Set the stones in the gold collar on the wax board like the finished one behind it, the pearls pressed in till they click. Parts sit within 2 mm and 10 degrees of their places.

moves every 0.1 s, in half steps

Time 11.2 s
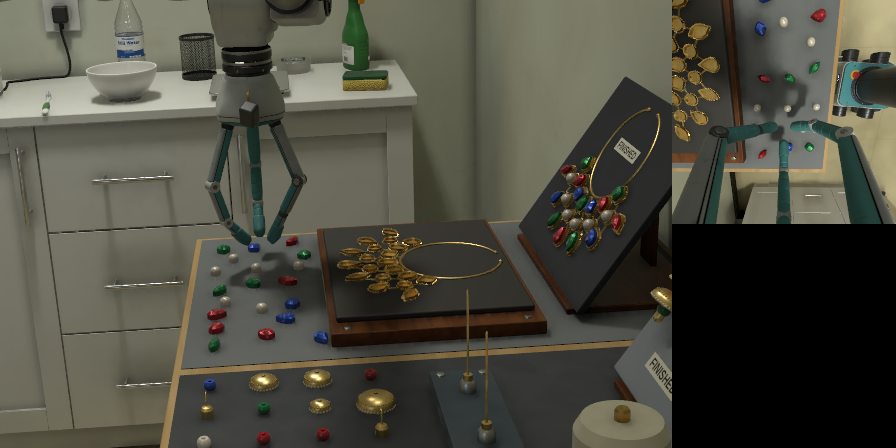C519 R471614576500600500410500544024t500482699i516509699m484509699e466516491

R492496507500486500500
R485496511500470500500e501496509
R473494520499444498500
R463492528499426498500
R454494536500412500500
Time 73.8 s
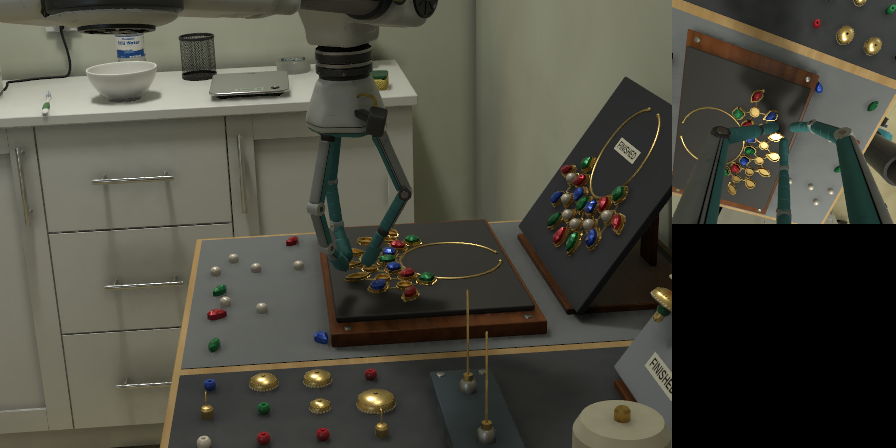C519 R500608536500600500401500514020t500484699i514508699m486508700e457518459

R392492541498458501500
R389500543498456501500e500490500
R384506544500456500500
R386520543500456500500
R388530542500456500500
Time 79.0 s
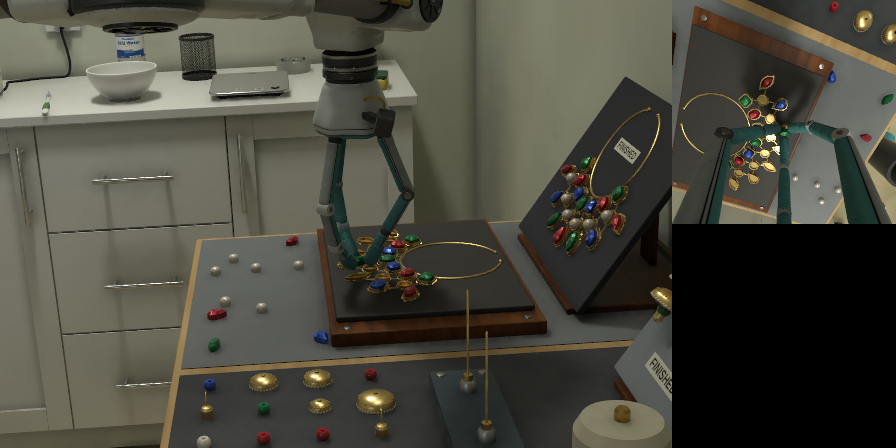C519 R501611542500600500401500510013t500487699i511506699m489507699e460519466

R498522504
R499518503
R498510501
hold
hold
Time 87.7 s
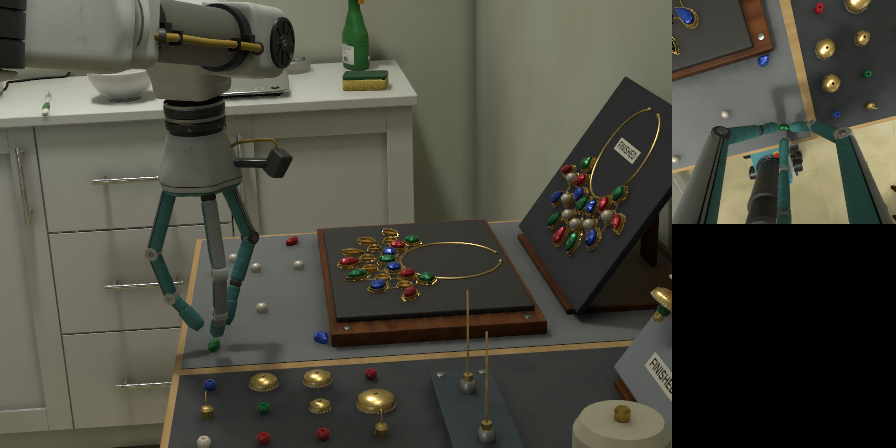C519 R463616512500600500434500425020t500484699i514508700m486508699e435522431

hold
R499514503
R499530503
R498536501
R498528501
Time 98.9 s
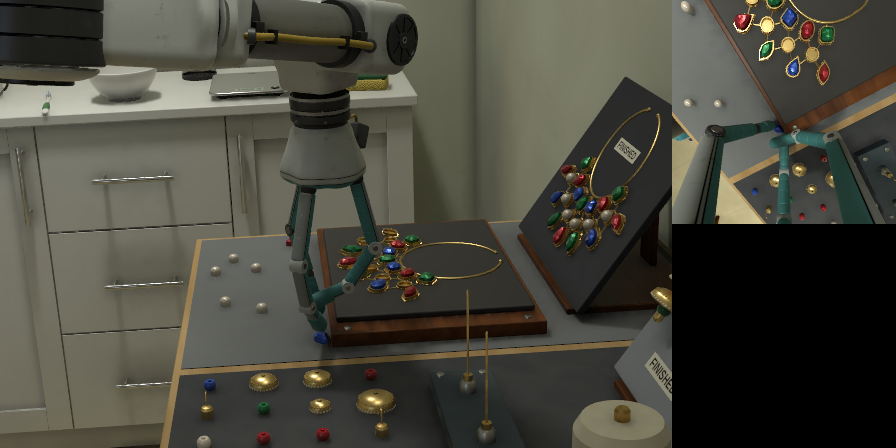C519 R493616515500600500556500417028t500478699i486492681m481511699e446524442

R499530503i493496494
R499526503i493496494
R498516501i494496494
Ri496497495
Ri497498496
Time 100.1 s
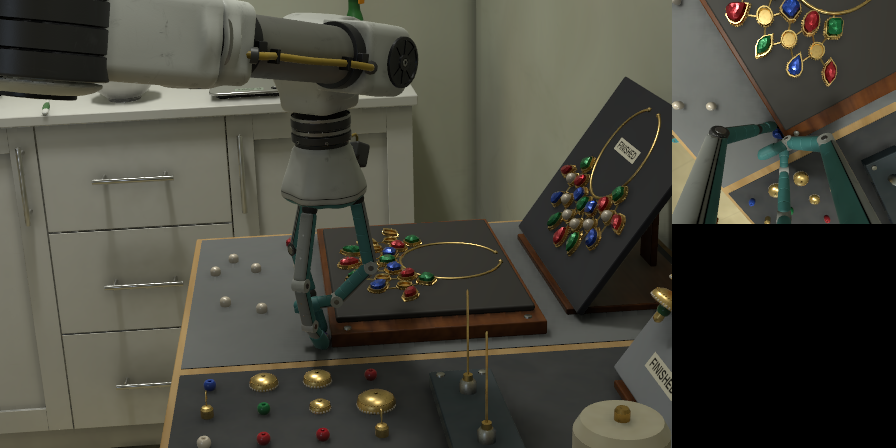C519 R493621515500600500556500417034t500481700i473484665m483510700e447527443

Rt500506499
Rt500506499
Rt500506499
Rt500505500
Rt500505500
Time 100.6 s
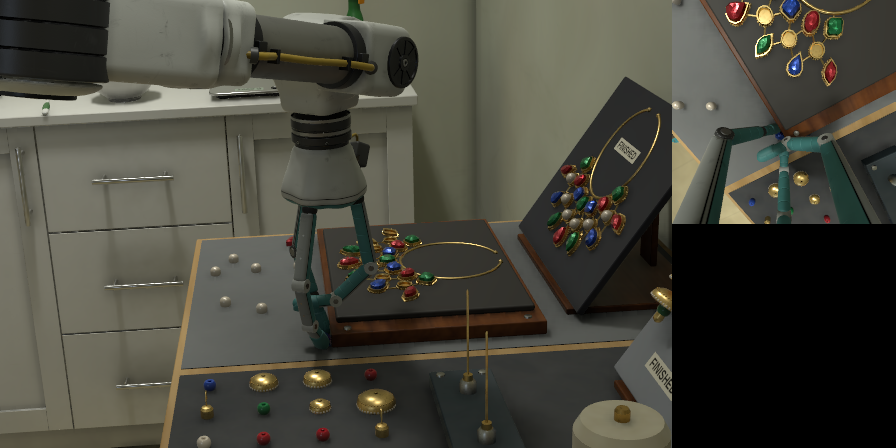C519 R493621515500600500556500417030t500488700i472484662m483510700e447527442

hold
Rt500505499
Rt500505498
Rt500504498
Rt500502498
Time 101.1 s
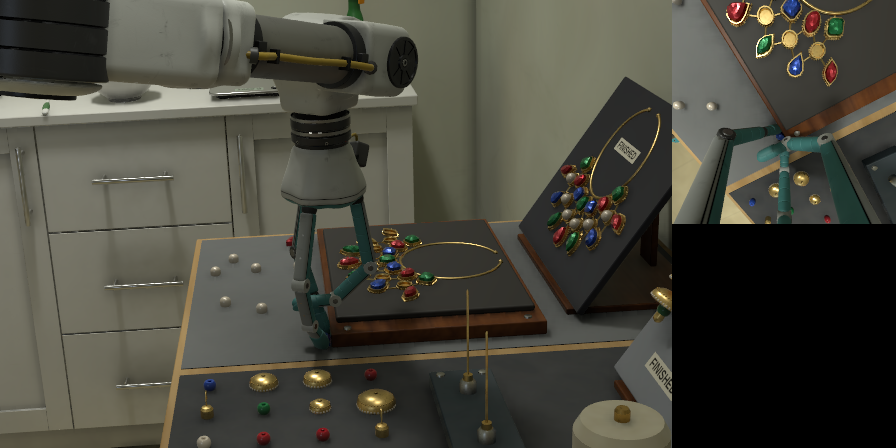C519 R493621515500600500556500417029t500489700i472484662m484510700e447527442

Rt500501498
hold
Rt500501499
Rt500502500
R497500502t500503501
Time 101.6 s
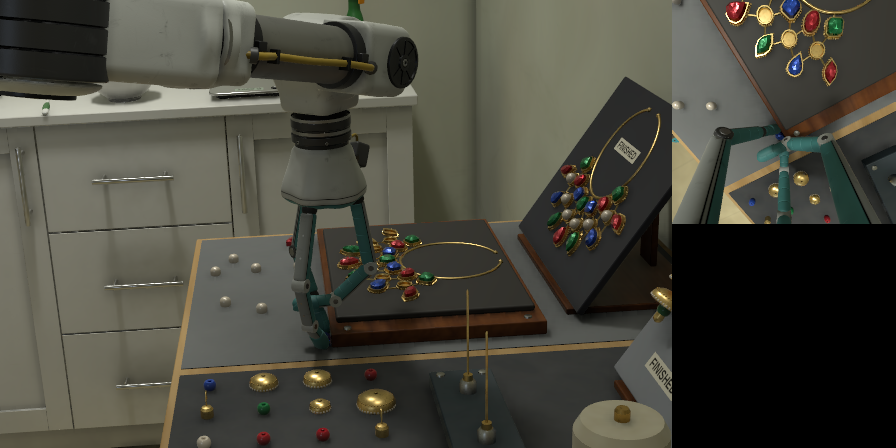C519 R493621515500600500556500417029t500488699i472484662m484510700e447527442

R492498502
R484498500t500503501
R475498501
R469498499t500502499
R468498500t500500498
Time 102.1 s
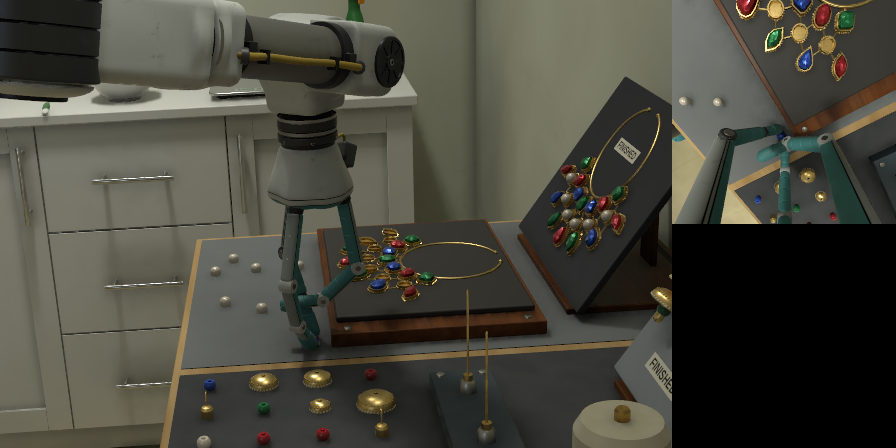C519 R489621515500600500556500417029t500490700i472484662m483511700e445527441

R475498501t500497499
Rt500497499
hold
Rt500501500
R498498501
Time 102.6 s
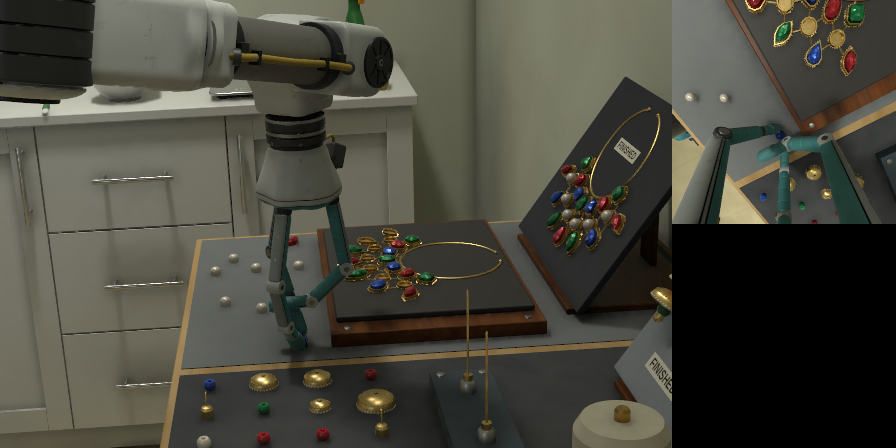C519 R487621514500600500556500417030t500487699i472484662m484510700e444527440

hold
Rt500503500
Rt500496499m499501501
Rt500497499m497502501
Rt500497499m496503501
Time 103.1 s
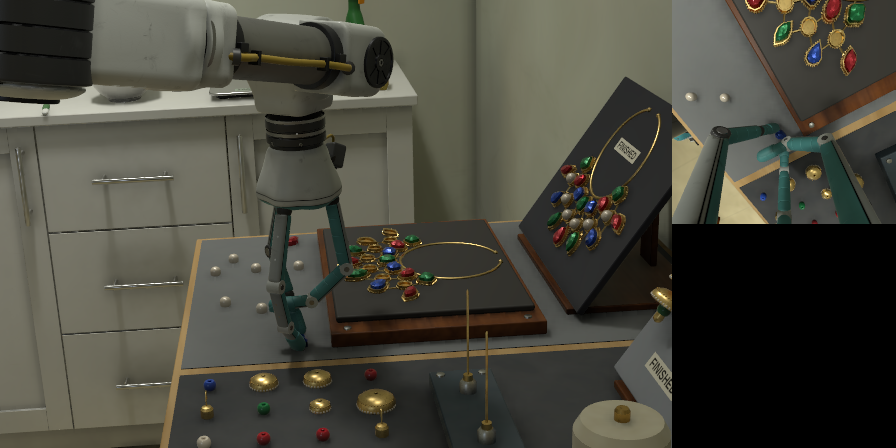C519 R487621514500600500556500417032t500485698i472484662m483510701e444527440

Rt500494500m494504500
Rt500493501m495503500
Rt500495501
Rm500499499
Rm503498499
Rm504497500
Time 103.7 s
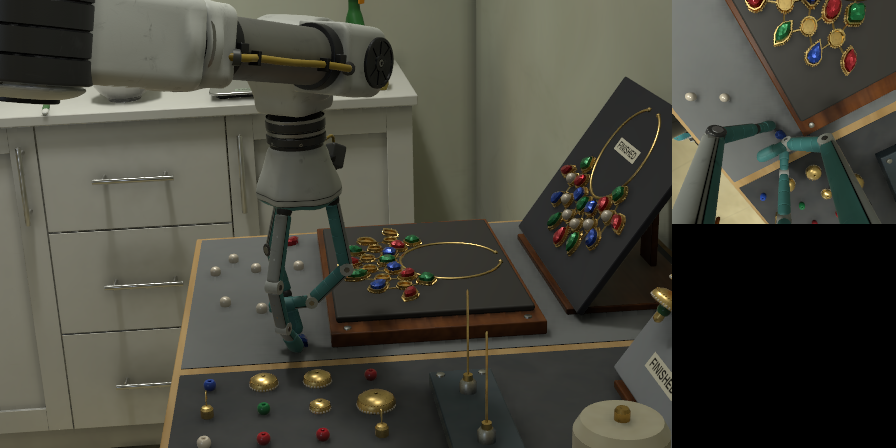C519 R487621514500600500556500417038t500478699i472484662m480512700e444527440

Rm502499500
hold
Rm499500500
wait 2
R499494503t500499500e498492497
R499488503
R498478504
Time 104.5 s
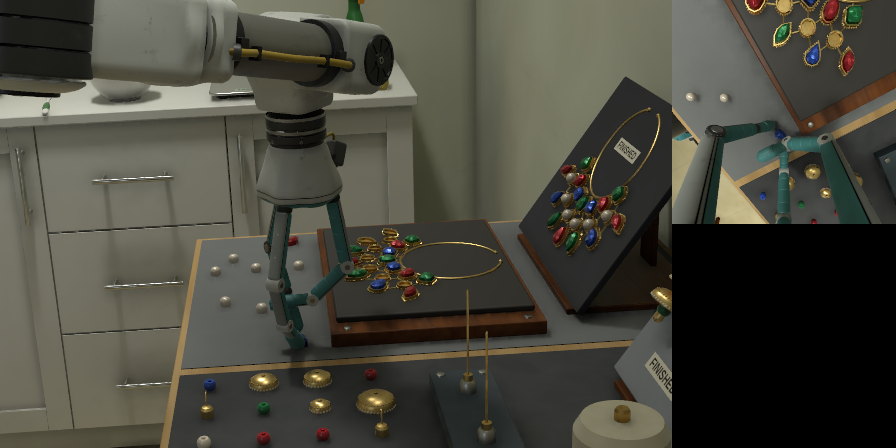C519 R487620514500600500556500417038t500478699i472484662m481511700e444525440

R497474502
R497478502
hold
hold
hold
R492492502500514500500t500503500i529517530m503498500
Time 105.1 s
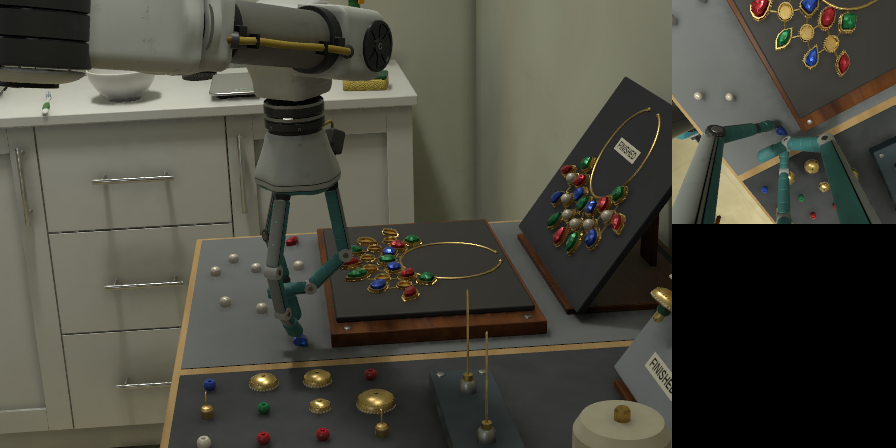C519 R487617514500600500556500417038t500477699i472484662m481511700e444524440

R485488502500524500500t500505500i543525537m504498500
R483488503500530500500
R483492503500524500500t500503499i514508508m505497498
R490496503500516500500t500501500i504502502m501500500
Ri502501501
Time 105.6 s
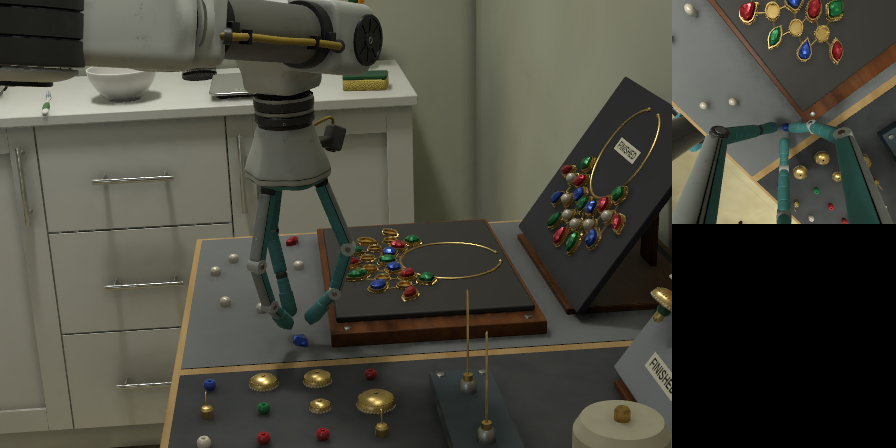C519 R484616515500600500541500409018t500483699i512507699m487508699e443524439

Rm498501501
hold
hold
R499504498500486500500t500502500i497498499m503498499
R501510495500474500500t500506498i491495497m509495497
R501520495500474500500t500502499i497499499m503498499
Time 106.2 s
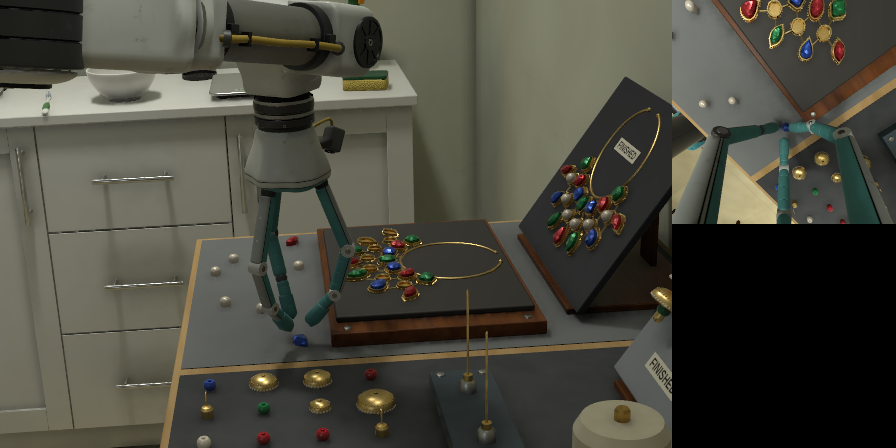C519 R484616514500600500546500411014t500485699i511506698m489506699e443524438

R501524497t500499501i502501501m498501501
R498524501
R499520503t500499501
hold
hold
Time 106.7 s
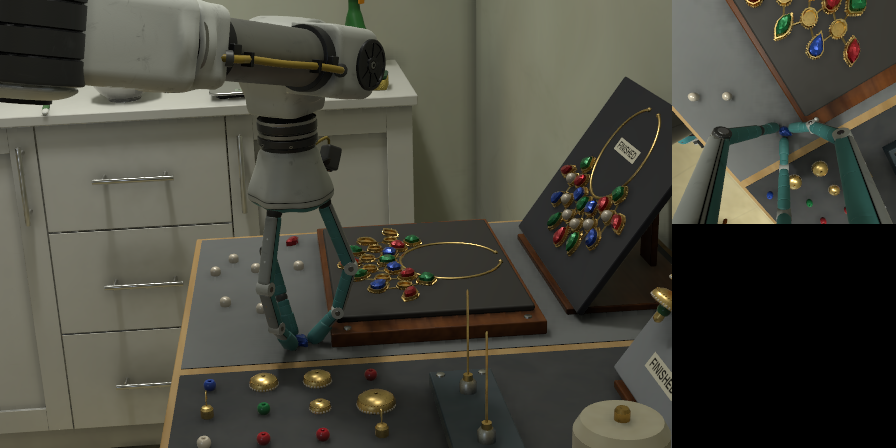C519 R485621514500600500552500414017t500485700i513507699m487507699e443526439

R498502501
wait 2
Rt500505500i496498500m504498500
hold
Rt500505500
Rt500501499i499499499m502499499
R498502501
R498498501
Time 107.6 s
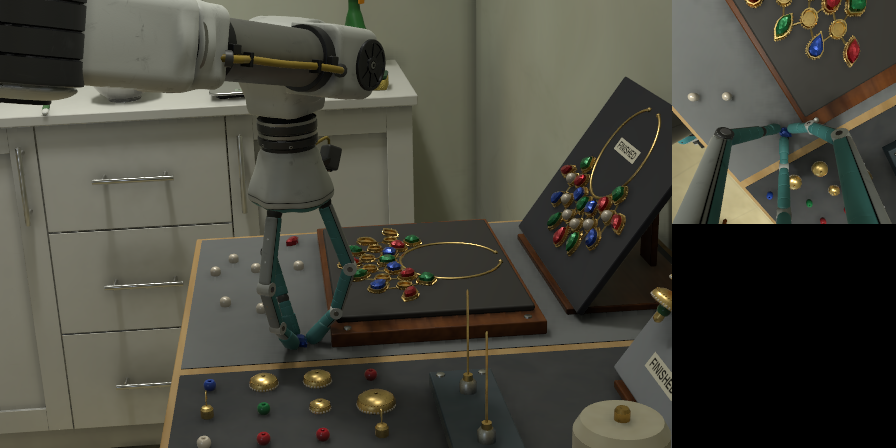C519 R485621514500600500552500414012t500488699i511506699m489506699e443526438

R498492504
R494482506
R499468522499498498500
R508456546499494498500i498499500e522478526
R521446576500490500500m501499500e543476554
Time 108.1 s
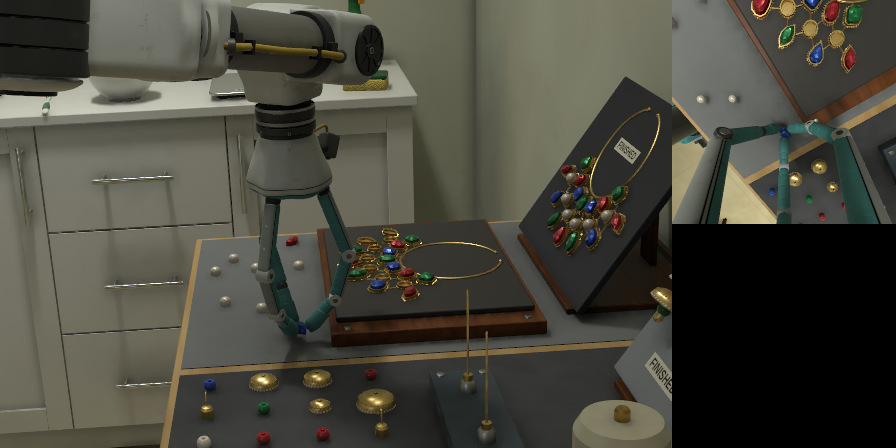C519 R485617516500600500553500415012t500488699i511506699m489506699e445525440

R532438604500488500500e557470578
R538444621500486500500
R540460629500484500500
R539480632500484500500
R540492634500484500500t500501500
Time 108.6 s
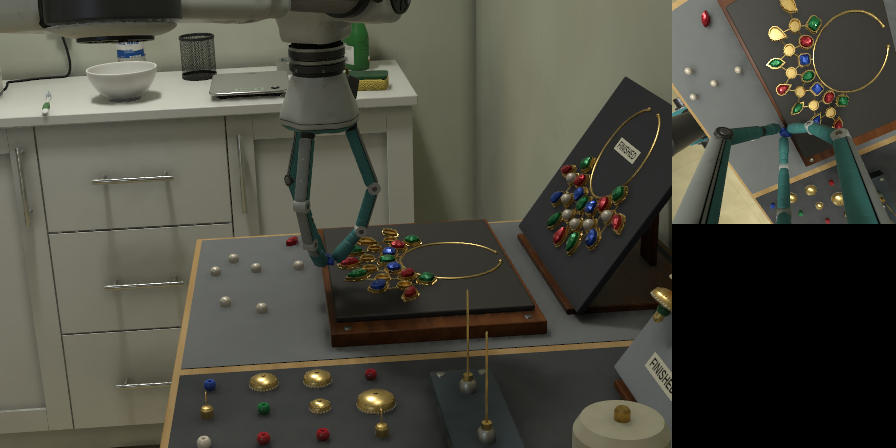C519 R492608538500600500560500420012t500488699i511506699m489506699e458520461

R539498632501484497500
R541502631501484497500
R537508620501484497500
R531514602502486499500
R522516575502488499500
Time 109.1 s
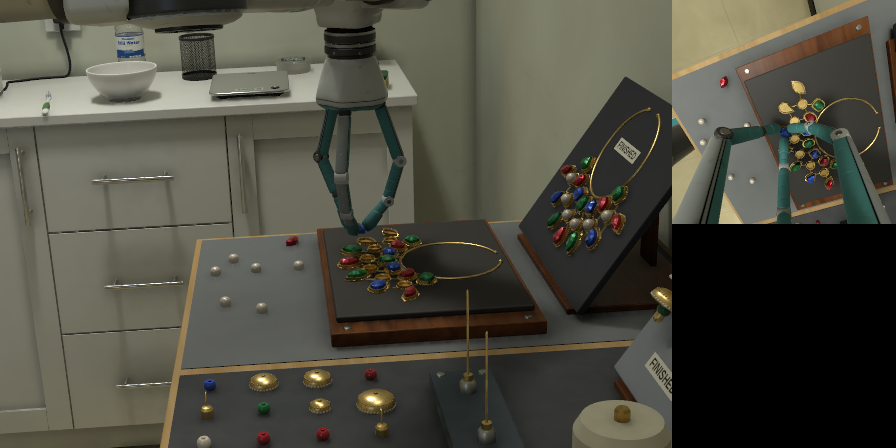C519 R501608565500600499569500428013t500487699i511506699m489506699e466523487

R512512544
R505506520
hold
hold
hold
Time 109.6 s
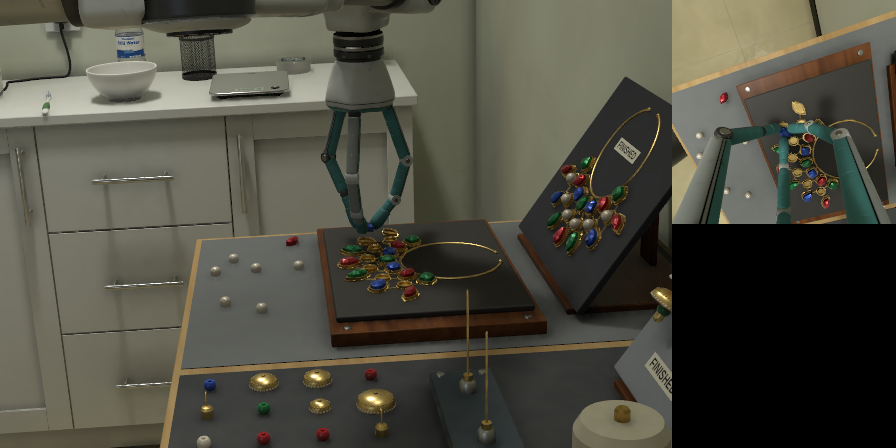C519 R504611573500600500572500431013t500487699i511506699m489506699e467525493

R498508501499490498500e499500503
R497516499499482498500
R497522499
R497520499
R498512501500498500500
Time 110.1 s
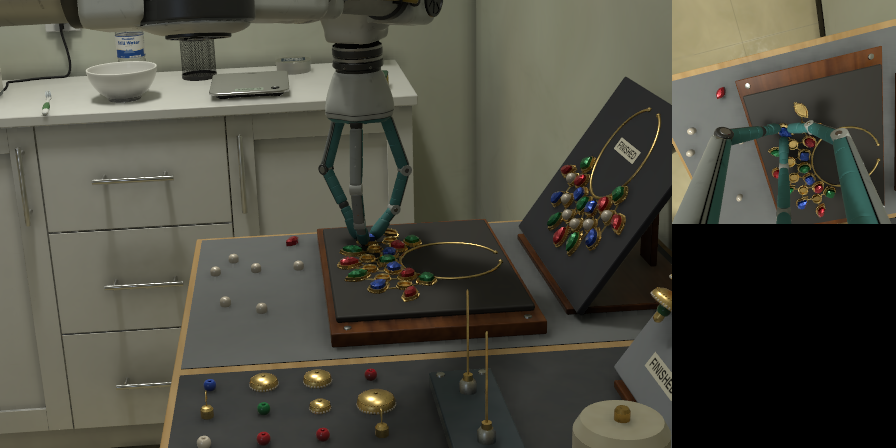C519 R504614573501600500577500437012t500487699i511506699m489506699e467526493

hold
hold
hold
R498498501t500501500i499500500m501500500
R498496501t500501500i499500500m500501500
R498490501t500499500i501500500m499501500
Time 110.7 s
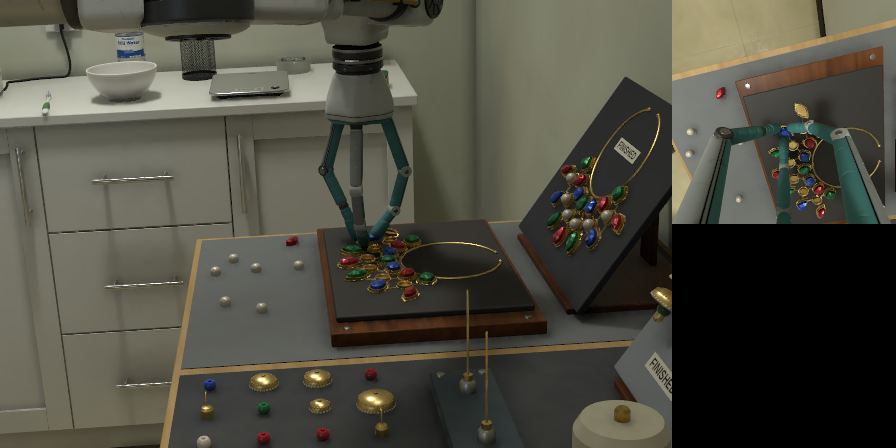C519 R504614573500600500578500437013t500487700i511506700m489506699e467526493

R497482502t500498500i502501500m498501500
R489472509500508500500t500497500i502501500m497501500
R478468517500520500500i502502500
R455472535500548500500
R433486552500574500500t500499500
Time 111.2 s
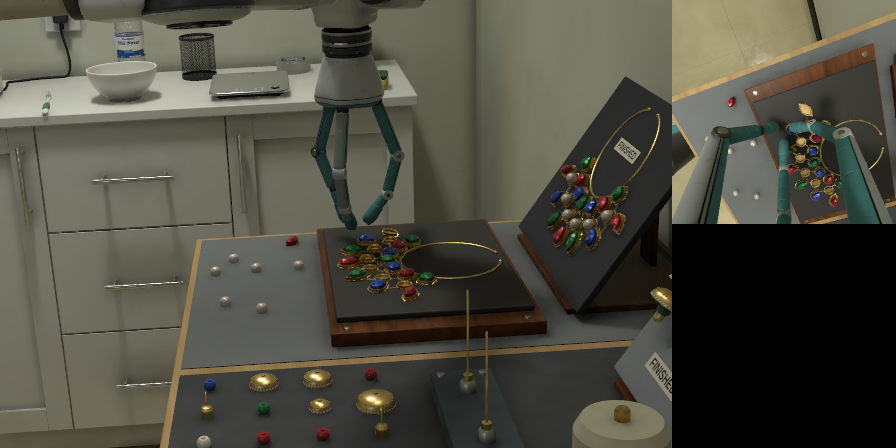C519 R499609576500600500566500425019t500484700i514508700m486508699e467523493

R414506568500598500500
R404524574500608500500
R413532569500610500500e502504552
R425530557500600500500
R452522537500574500500
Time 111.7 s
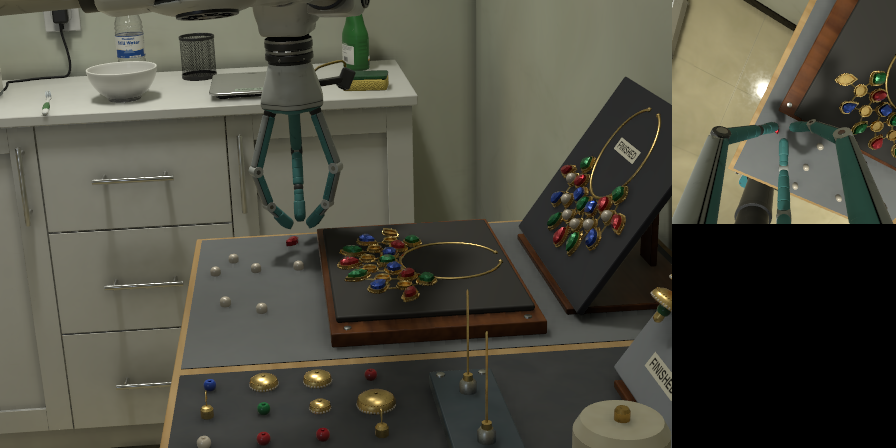C519 R482614590501600499496499400020t500483700i514508700m486508699e468523503

R473514520500544500500
R489506509501520502500
hold
hold
hold
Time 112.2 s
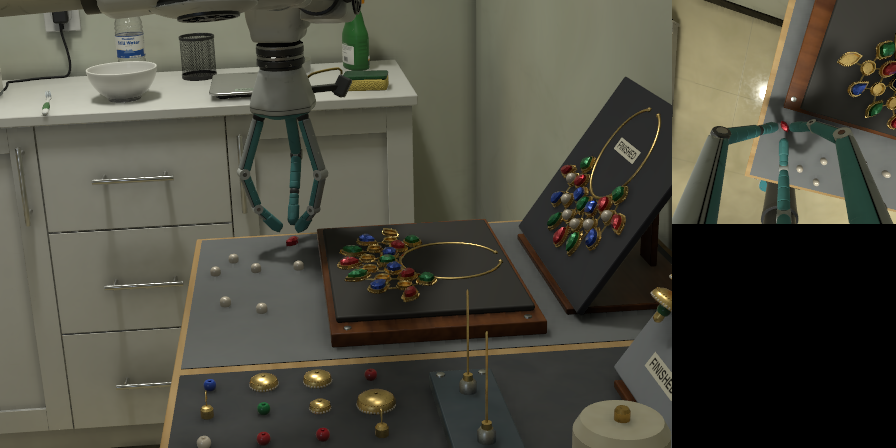C519 R480616591500600500483500401020t500483700i514508700m486508699e468523505

R498514501
R500528500
R500534500
R499526503
R498514504
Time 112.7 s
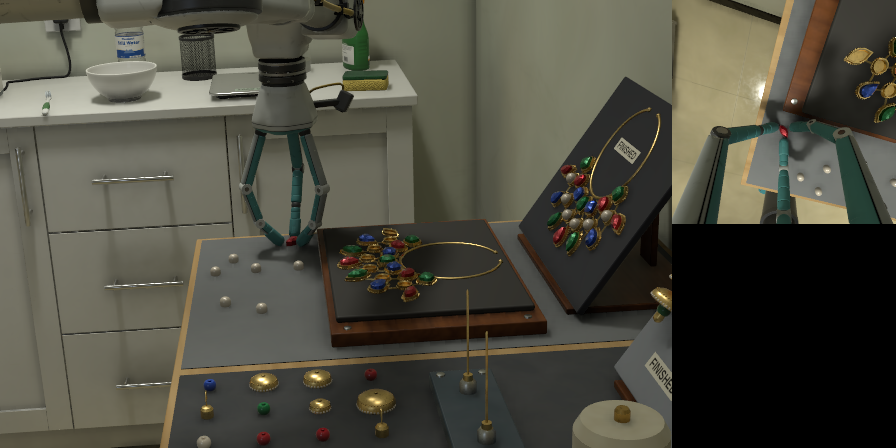C519 R480621591500600500483500401020t500483700i514508700m486508699e468526506

hold
R498504501
hold
Ri501500500
Rt500503500i498498500m502499500
Rt500505500i496497500m504498500
hold
Rt500505500i496498500m504498500
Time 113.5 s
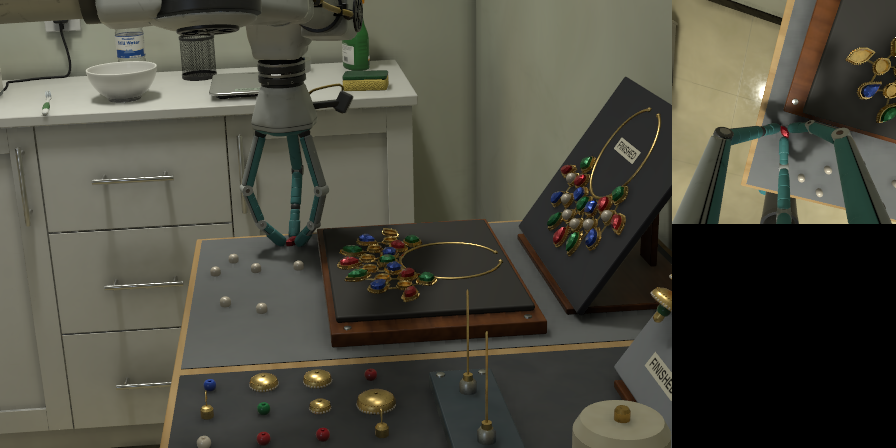C519 R480621592500600500483500401014t500487699i512507699m488507699e468527506

Rt500501500i501500500m500500501
Ri499499499m501499499
hold
R498500501i498499499
R498496501499500498500i498499500
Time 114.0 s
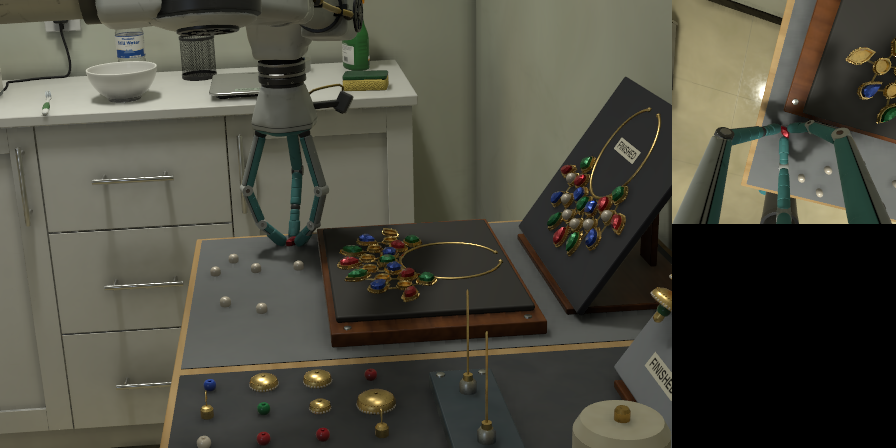C519 R480621592500600500483500401013t500488699i511506699m489506699e468527506

R498488501
R500478500499494498500
R511462496500478500500m501500500
R526452489500456500500t500501499
R549444481500436500500
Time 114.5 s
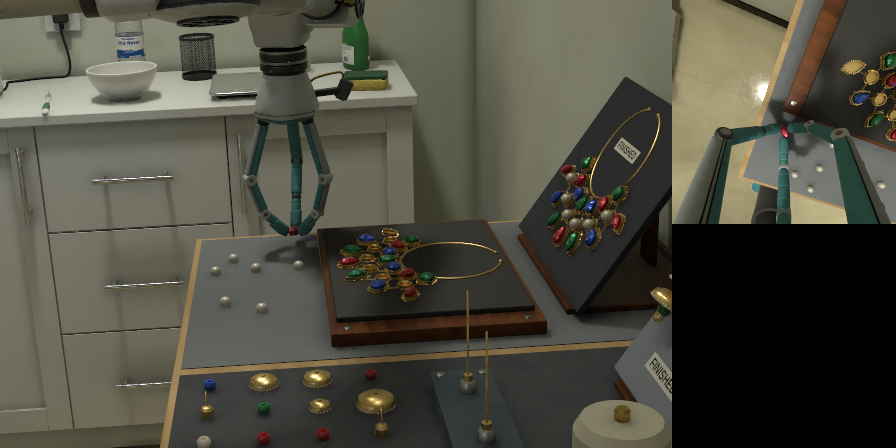C519 R481617591501600500490500401013t500487700i511506699m488506699e468524505

R567442475500420500500m502500500
R581456472500412500500t500501500
R588474468500408500500
R589492467499406498500
R588502468499408498500
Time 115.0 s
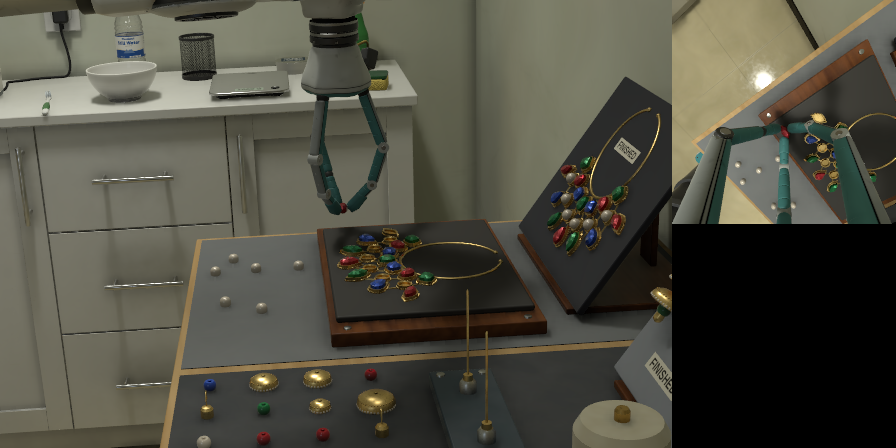C519 R499608584500600501554500416013t500488699i511506699m489507699e468523501

R575508473499412498500
R561512478499420498500
R539510487499442498500
R519506493499464498500
hold
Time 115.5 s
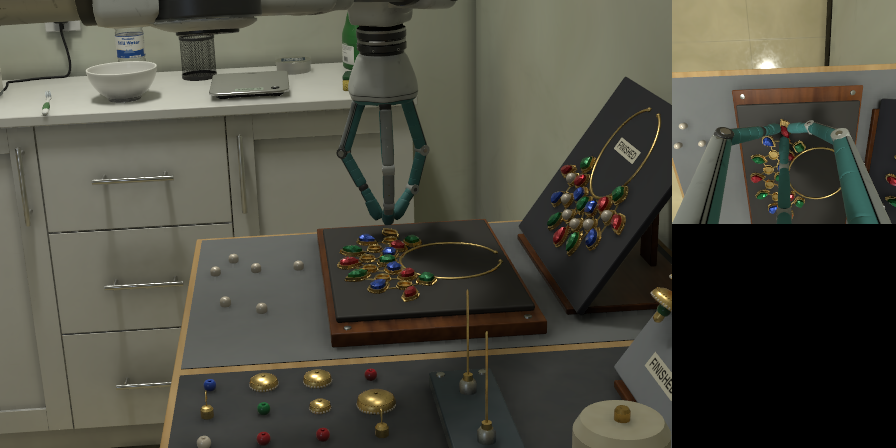C519 R511610580500600500588500452013t500488699i511506699m489507699e468526502

Rm501499499
hold
hold
R498508501
R498518501
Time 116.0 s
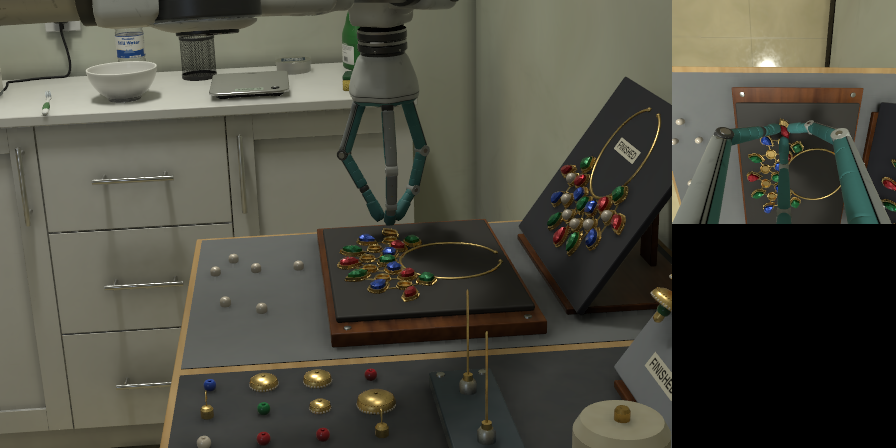C519 R511611580501600500590500456013t500488699i511506699m489506699e468526502

R498522501
R499520503
Rm501500500
hold
hold
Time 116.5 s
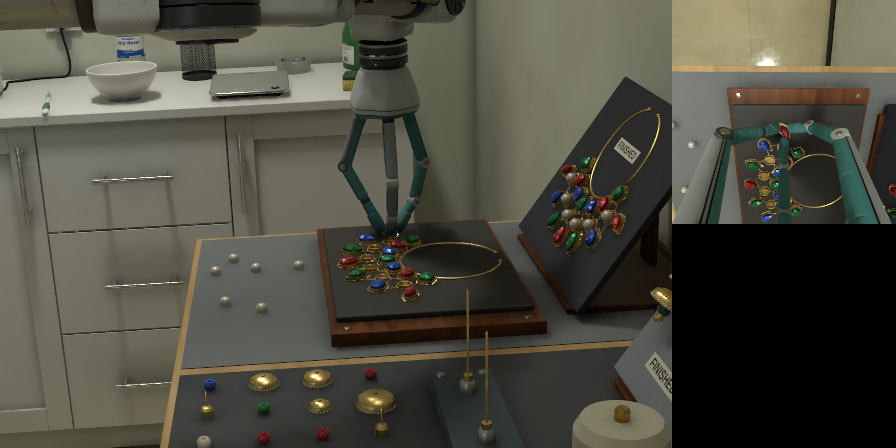C519 R511614580501600500590500456013t500488699i511506699m489507699e468529502

hold
R498496501t500501500i499500500
R498490501t500499500i501500500m499500500
R496482500t500498500i501501500m499501500
R487472498500502500500t500498500i502501500m498501500
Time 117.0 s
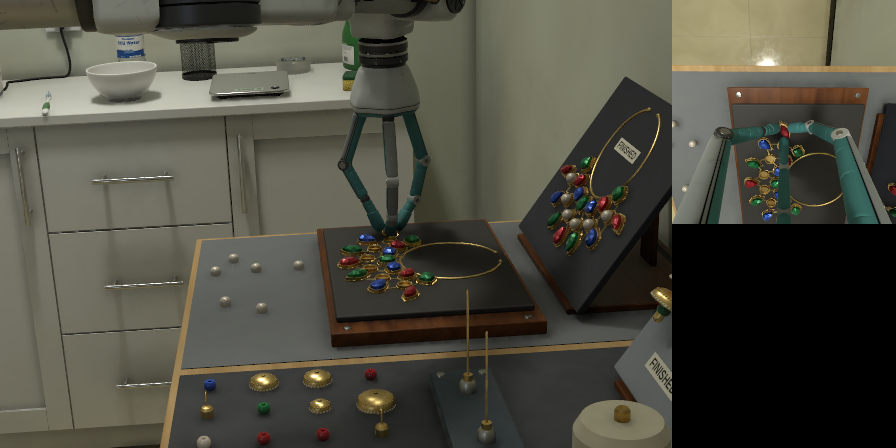C519 R511613579500600500590500456014t500487699i512507700m488507699e468528502

R472464495500504500500t500498500
R445468488500512500500
R416476479500520500500e496474445
R391490471498528501500e494476437
R376500465498532501500e491480432
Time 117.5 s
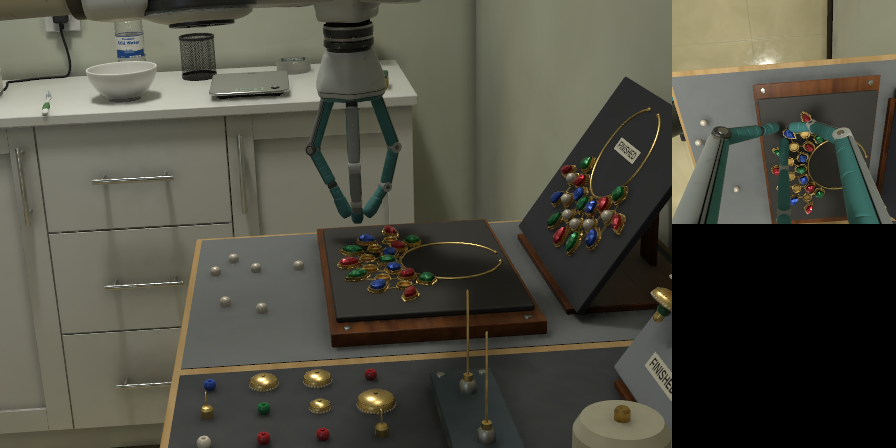C519 R502608577501600500586499449018t500485699i513508700m487508699e467523493

R369518465499532503500e491494440
R372530466501532502500
R385536469501530502500
R407532475499528503500
R438522485499520503500
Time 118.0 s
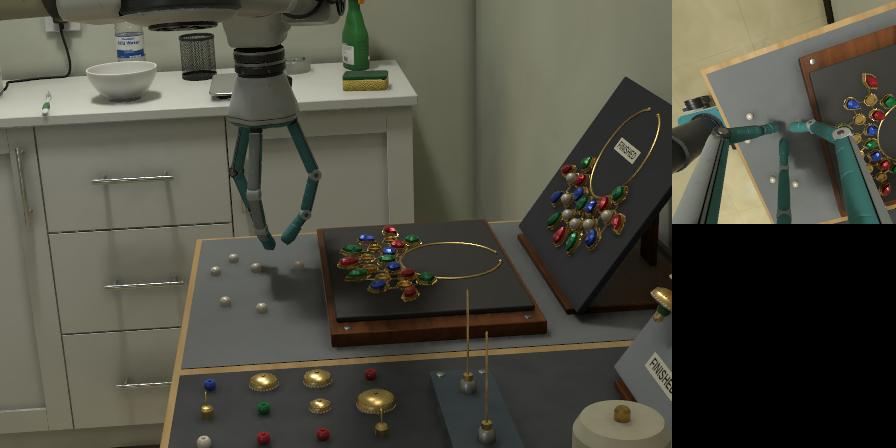C519 R474614569501600501570500429018t500485699i513508700m487508699e465522482

R466514494498512501500
hold
hold
hold
hold
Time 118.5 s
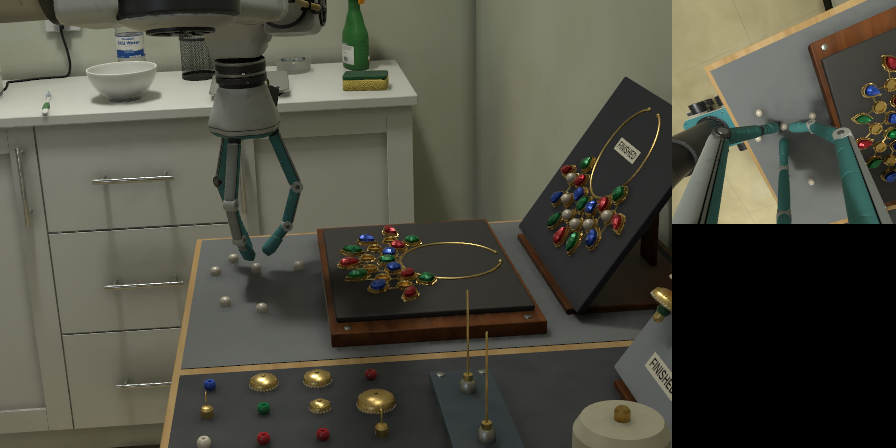C519 R470616568501600500567500425018t500485699i513508700m487508699e465523481

R498514501
R498528501
R498536501
R499528503
R499516503
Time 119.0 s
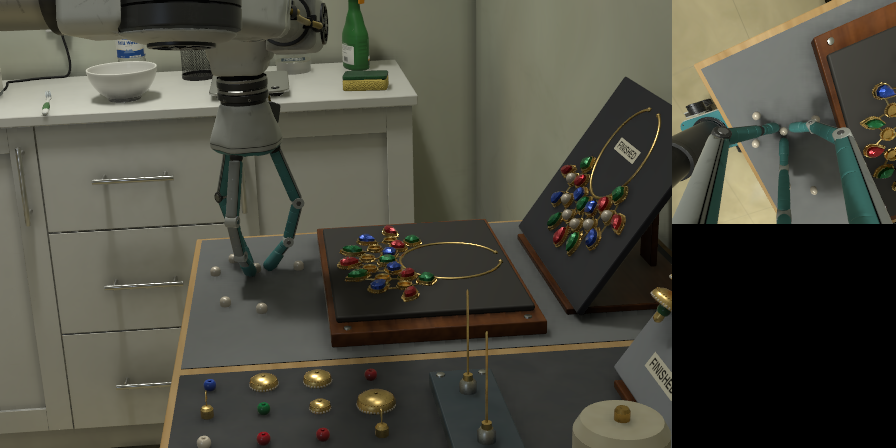C519 R470621568500600500567500425017t500485699i513508699m487508699e465526482

hold
Rt500499500
Rm500500501
Rt500499501i501500501
Rt500501501i499499501m501499501
Rt500504500i496498500m504498500
Rt500505500i496497500
Rt500505500i495497500m505498500
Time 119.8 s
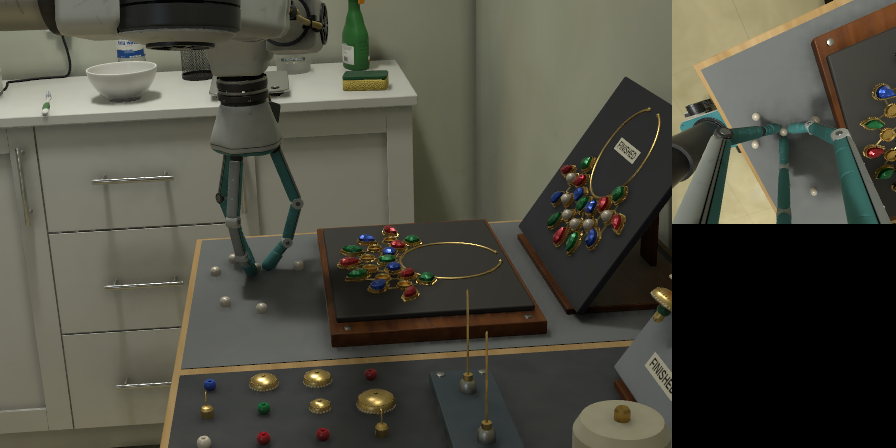C519 R470621568501600500567500425013t500487699i511507700m488507699e466526482

Rt500505500i496497500m504498500
Rt500501499i499499499m501499499
Ri499499499m501499499
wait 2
R498502501
R498498501
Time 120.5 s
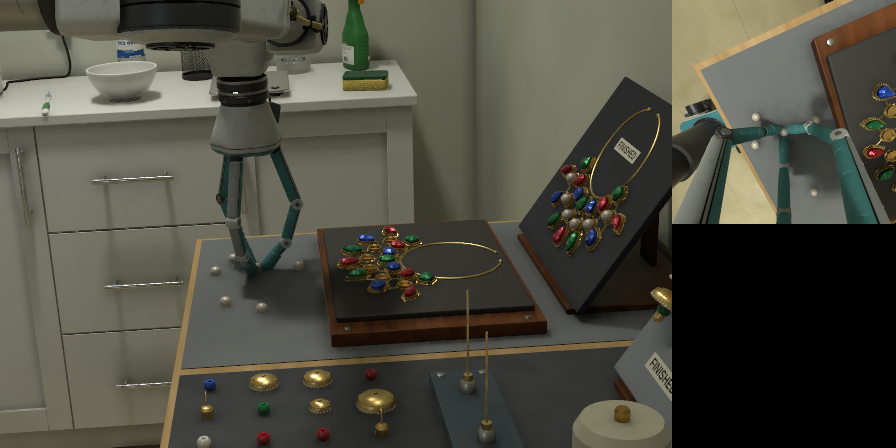C519 R470621568501600500567500425010t500489699i509506699m490506699e465526482

R498490501
R501478502
R514462504t500501500
R534452506
R565442509
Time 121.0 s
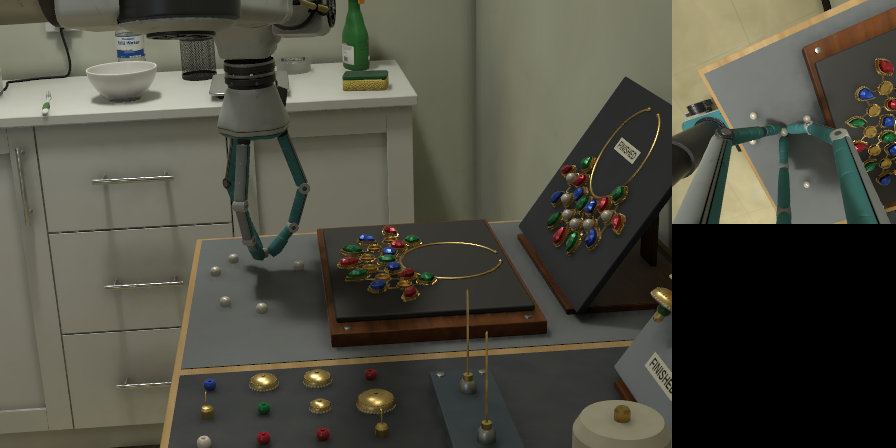C519 R473615568501600500567500425010t500489699i510506699m489506699e465524482

R589440514
R608454516
R616472516
R617492515500500500500
R615502515
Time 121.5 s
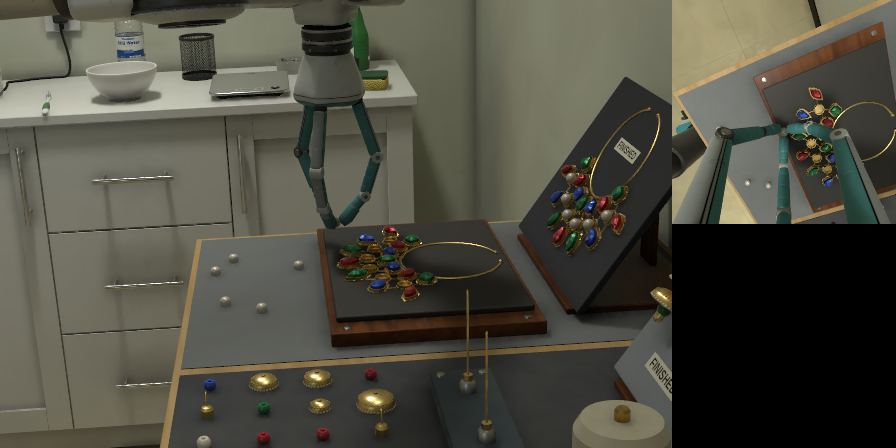C519 R497608571499600500567500425010t500489699i510506699m489506699e466522488

R600508514
R580512511
R552512507
R528508505
hold
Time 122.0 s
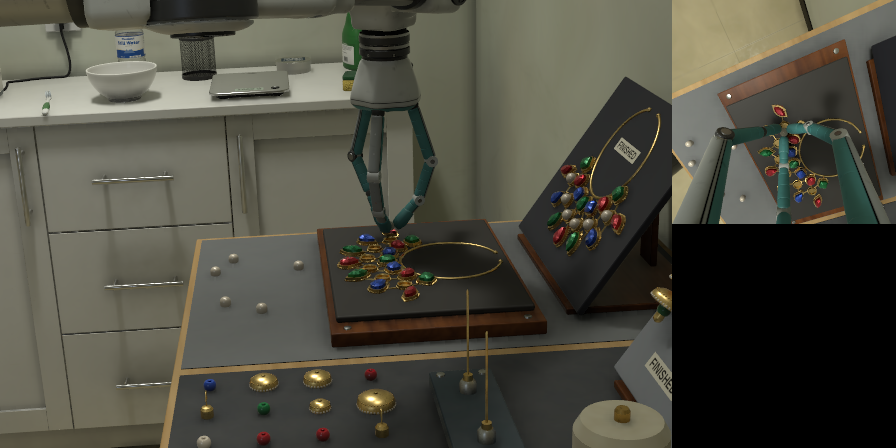C519 R511611572499600500567500425010t500489699i510506699m489506699e467526496

hold
hold
R498506501
R498514501
R498520501
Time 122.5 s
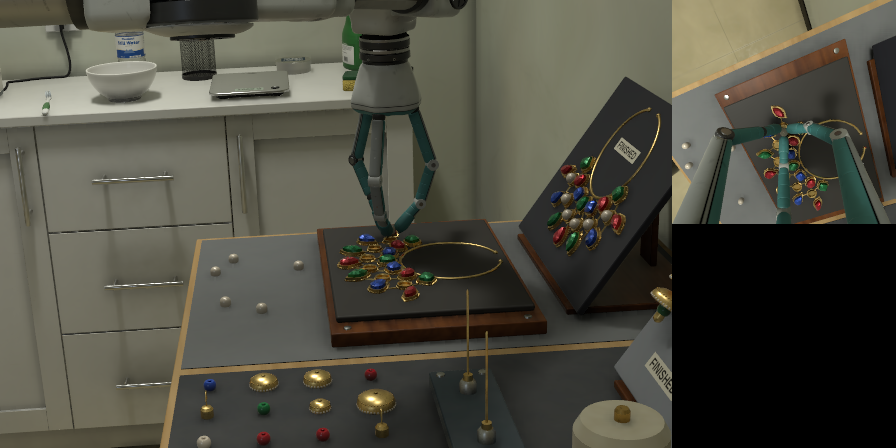C519 R511612573500600500567500425010t500489699i510506699m489506699e468526496

R497518502e500506504
hold
hold
R498500501
hold
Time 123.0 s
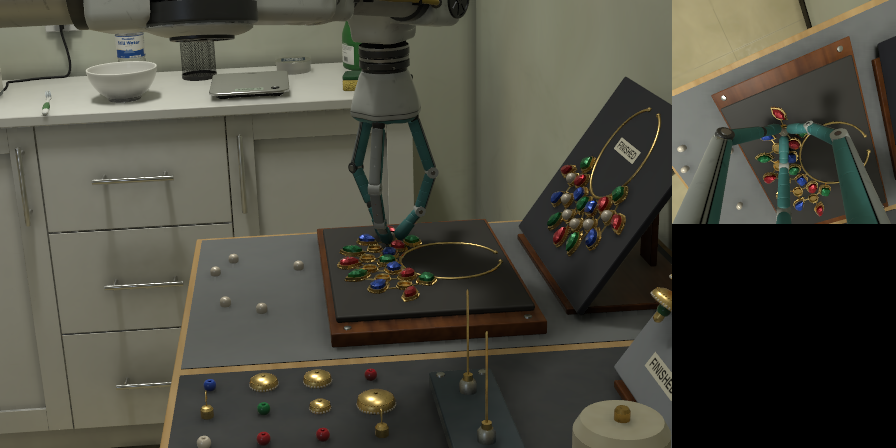C519 R511614573500600500567500425010t500489699i510506699m490506699e468527496

hold
R498496501i499500500
R498494501t500501500m501500500
R498488501t500499500i501500500m499500500
R497482502t500498500i501501500m499501500
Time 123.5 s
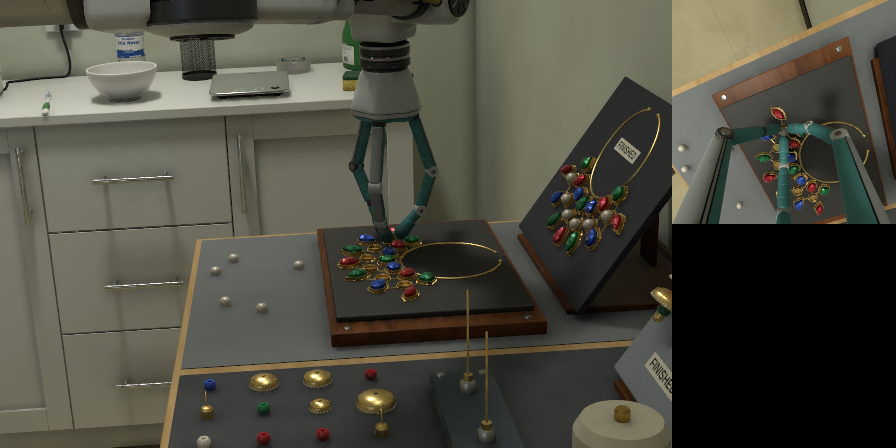C519 R511613572500600500567500425011t500488699i510506699m489506699e467527496

R487474501500496500500t500498500i502501500m498501500
R471470498500490500500t500497500i503502500m498501500
R440474493500478500500m498501500
R411486489500464500500
R387506484500454500500
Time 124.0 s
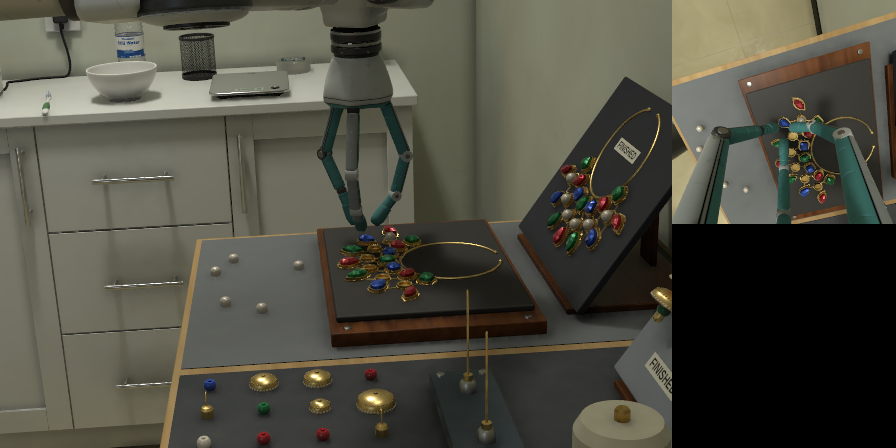C519 R503609571500600500574500433017t500485699i513508699m487507699e467523491

R380524484500448500500
R395532487498448501500
R419532491498452501500
R454522496498466501500
R478512499499480503500
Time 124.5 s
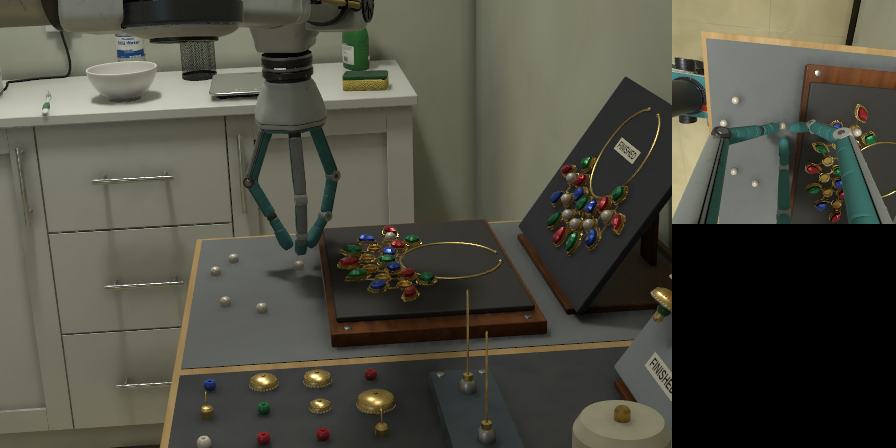C519 R483615568501600500594499465018t500485699i513508699m487507699e466525483

R494504501
hold
R499500503500500500500
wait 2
R497514502
R497528502
